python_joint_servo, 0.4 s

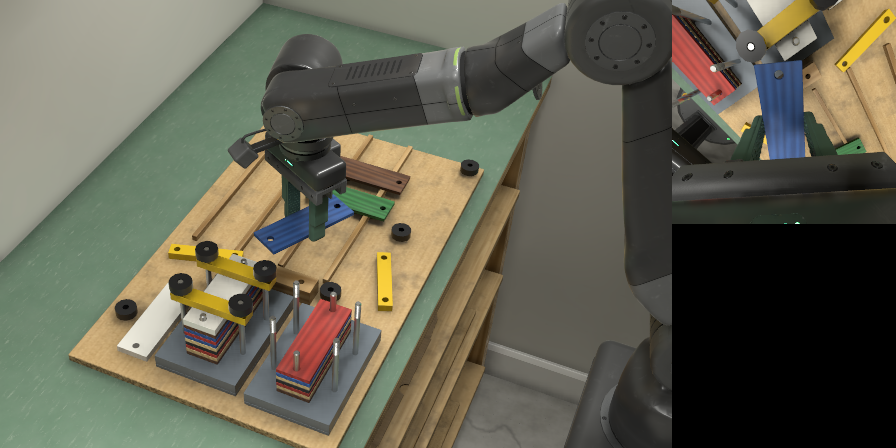R joints -11 31 78 0 71 -51, 567 31 149, 0 0 -100, 88 -47 0, 44. Torso joints 412. Base. Camera 153 911 1008, 29 -69 -66, -91 -41 3
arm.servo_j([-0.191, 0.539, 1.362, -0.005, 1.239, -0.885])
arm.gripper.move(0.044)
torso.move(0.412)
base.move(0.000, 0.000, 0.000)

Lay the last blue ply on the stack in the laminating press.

arm.servo_j([-0.429, 0.435, 1.465, -0.003, 1.243, -1.061])
arm.gripper.move(0.033)
base.move(0.000, 0.000, 0.001)
